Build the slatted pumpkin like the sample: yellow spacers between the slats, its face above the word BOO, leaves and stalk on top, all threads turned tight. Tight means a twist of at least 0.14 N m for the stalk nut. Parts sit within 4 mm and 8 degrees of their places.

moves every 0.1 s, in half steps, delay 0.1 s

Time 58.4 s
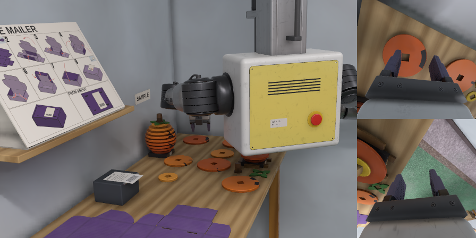C514 R604630648500600500593500538056e684594636 L521631734507588546599499486065e492571637

hold
hold
hold
hold
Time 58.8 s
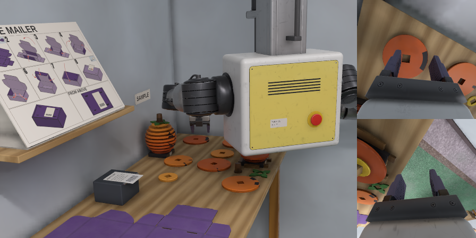C514 R604630647500600500593500538056e684594636 L520632734506588547599500488065e494572637

L506510499
L514522500
L520536499
L518542498
L512536498
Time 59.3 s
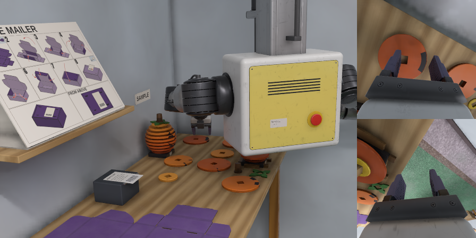C514 R604630647500600500593500538056e684594636 L523636734506588547599500488065e497574637

L504526499
L500514500
hold
hold
